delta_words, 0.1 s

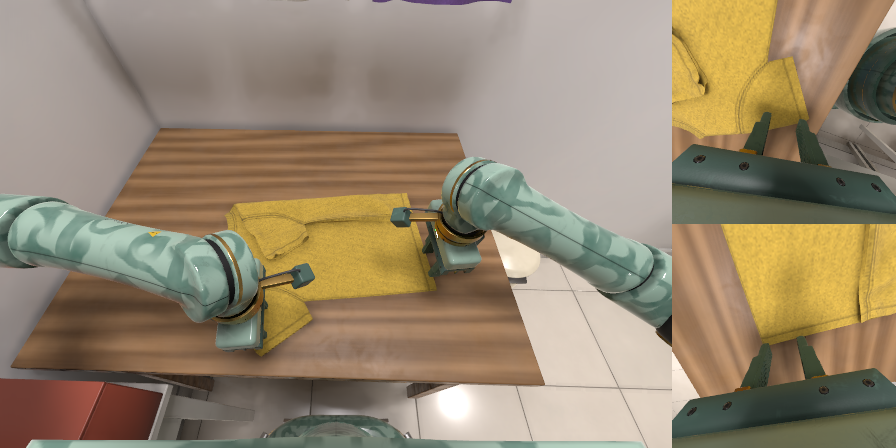R 179 469 252, 0 100 9, -9 -9 99, 36. L -124 465 141, -1 100 9, 9 9 -99, 36. Base. Head 0 54. Camera 561, 0 81 58, 100 0 0

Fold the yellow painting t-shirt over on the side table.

R right 2 down 7 near 12 tipnear 5 L right 2 down 6 near 15 tipnear 5 tipright 1 B500500500
